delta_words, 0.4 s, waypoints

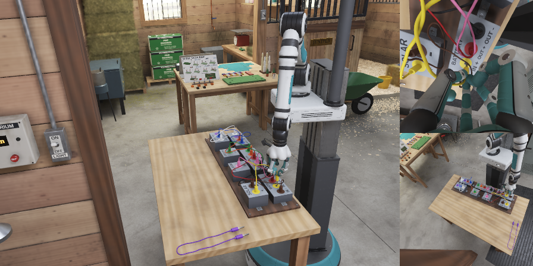R 322 772 1185, 0 100 0, 92 0 -38, 1, tips 0 -9 147, 26 -8 109, 5 5 145, -6 8 147, -26 -8 108. Base. Camera 891, -2 42 91, 100 5 0

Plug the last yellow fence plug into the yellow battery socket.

R near 3 close 1t500506497i500500500m487490491r512486488l500500500 B500500500
